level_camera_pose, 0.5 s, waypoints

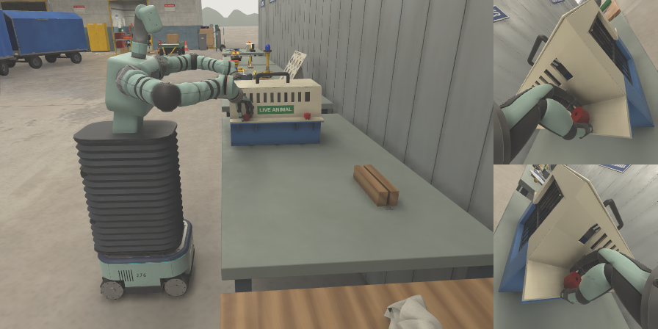R -11 363 1467, 14 97 18, 59 -23 78, 31, tips 12 17 105, 18 60 105, 3 60 106. L -22 362 1803, 15 97 -17, -64 23 74, 31, tips 15 -17 105, 19 -61 106, 3 -59 106. Base. Camera 507, -1 37 93, 100 2 0
R497591617514597518559477578031t500500500i500500500m500500500 L495591701515597483436523574031t500500500i500500500m500500500 B500500500

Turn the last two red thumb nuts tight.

R498590617497597523488476596031t501500500i499501500m501501500 L495590700524597498403524508032t497499500i499500500m500498500
